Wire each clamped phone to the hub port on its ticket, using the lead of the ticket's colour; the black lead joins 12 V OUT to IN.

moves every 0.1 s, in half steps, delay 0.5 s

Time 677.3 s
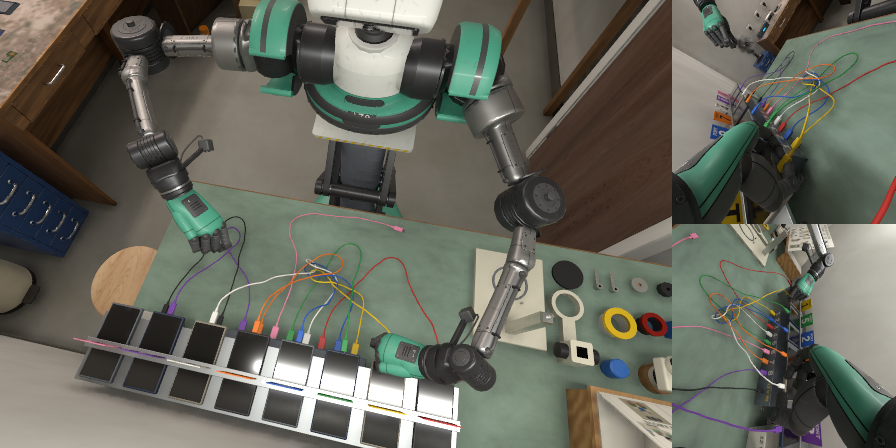C565 R434673319479593469583500445010t517530606i518565607m506544574r490540566l479539559e392633423 L530700263489598482590502457002t523466606i518442609m506455562r490457556l478458551e594649331

R587528522505460497500 L526460523498492500500t497499499m500500506r500500504l501501504
R587530524508458498500 L541458528496488501500m500500506r500500504e569480526
R585530524508456498500 L558460530496482501500r500500502l500500502
R582528521508456498500 L573464533494476501500r500500502
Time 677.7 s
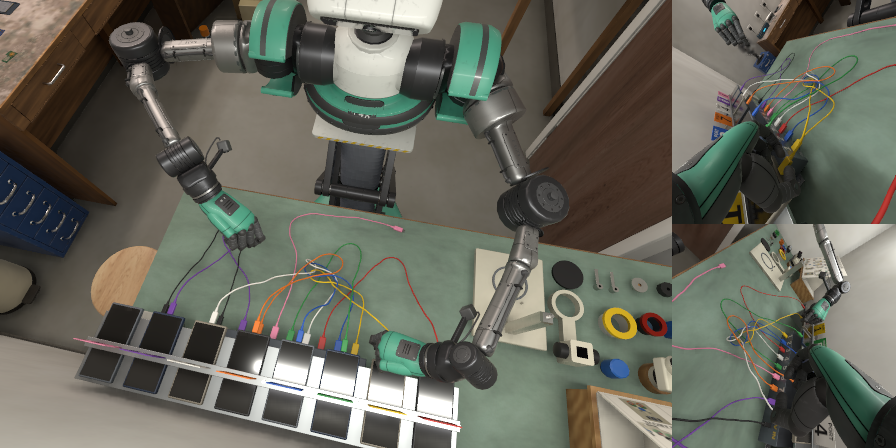C565 R451679324487594469592500462012t517528606i518566608m506544574r490540566l479539560e392634419 L530698265489598482590502457011t521472607i518436608m506456564r490458558l478459552e596649331

R580526521508456498500 L583468535494472501500l500500502
R581526523506456499500 L586470536492468502500i500501500r500501501
R581526523506456501500e536512420 L585470534492466502500r500501501
R581528523507456503500e543512417 L583472535492466502500
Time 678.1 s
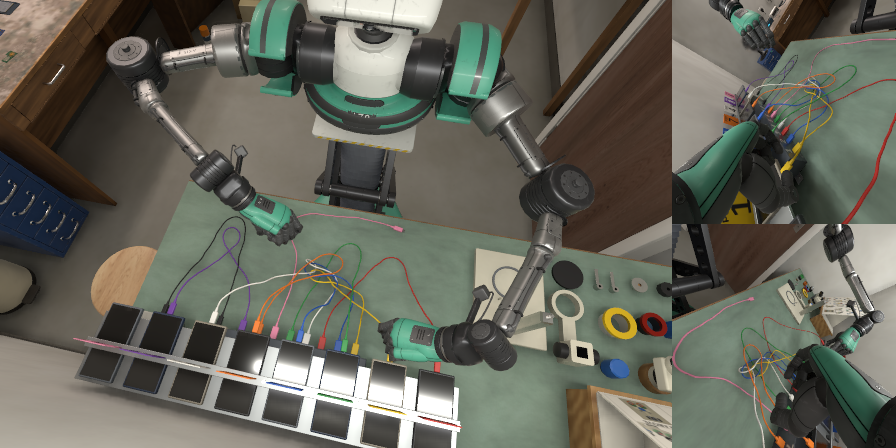C565 R468684329497596471599500488012t517528607i518566608m506544574r490540566l479539560e393635408 L535691269490598480592501462015t517474606i517432607m506456572r490459563l479460557e607646335

R582526521506456501500e551514417 L583470533492468500500r500500501
R582528521506456501500 L579472532494470499500r500500501
R581526523507456503500 L572476529494474499500
R583528525507458505500 L565480527496478499500
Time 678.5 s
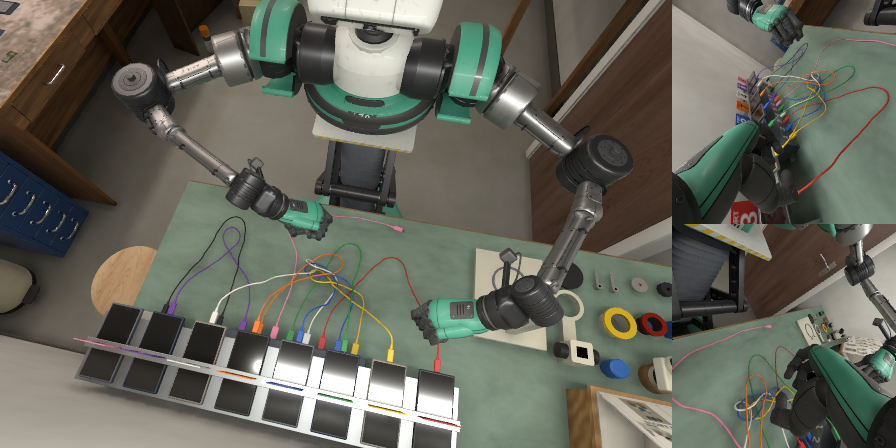C565 R488691334507597477597499525012t517528607i518566608m506544574r490540566l479539560e398638393 L555683277495596472599501485014t517473606i517432607m506456574r490459565l478461559e626642349

R585528524505458503500 L558480522498482498500
R587530524505460503500e591520437 L549482518498486498500
R587532524505462505500e600516441 L538486516498490498500
R585532524503464503500e602518453 L529490512
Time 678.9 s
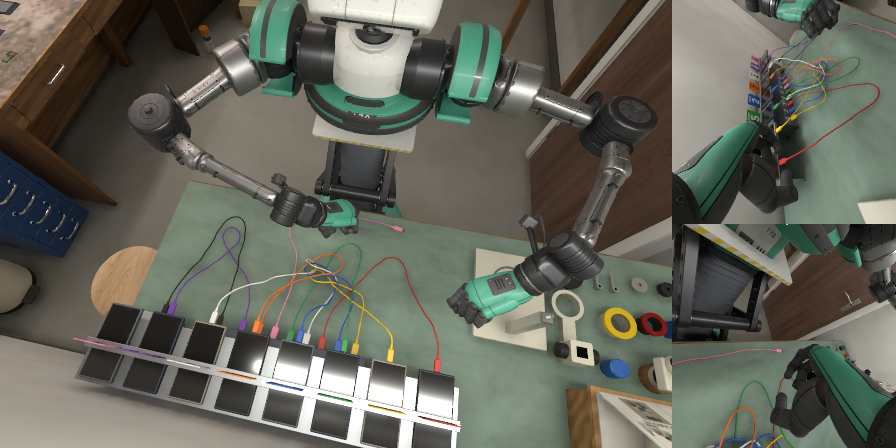C565 R506698340512598486583498556012t517528607i518566608m506544574r490540566l479539560e409641375 L572676284502594466600501509014t517473606i517433607m506456574r490460566l478460559e640636367

R581534523503468503500e599522464 L520492508500496498500
R572534521503472503500e591520476 L511494504
R561538517502478502500e579522485 L503500503500500500500
R546538512500484500500
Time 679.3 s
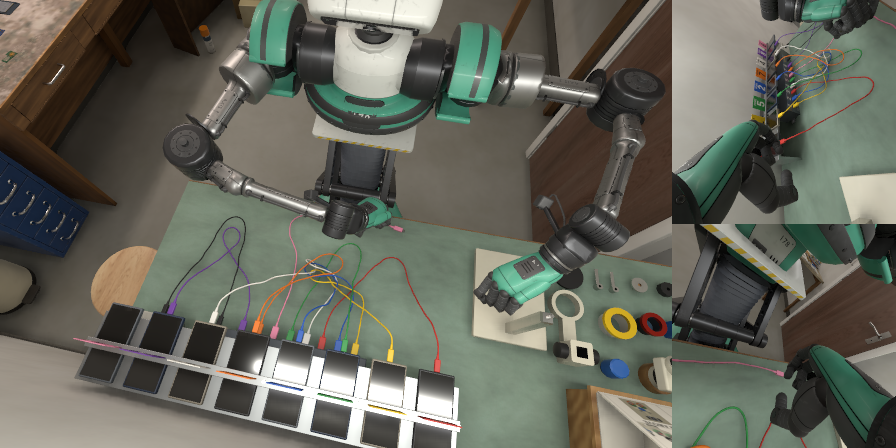C565 R524704345512599494562497578012t517528607i518566608m506544574r490540566l479539560e427647360 L584672289507593464598500521014t517473606i517433607m506456574r490460566l478460559e645632381

R531538510500490500500
R518532506500494500500
R509526502
hold
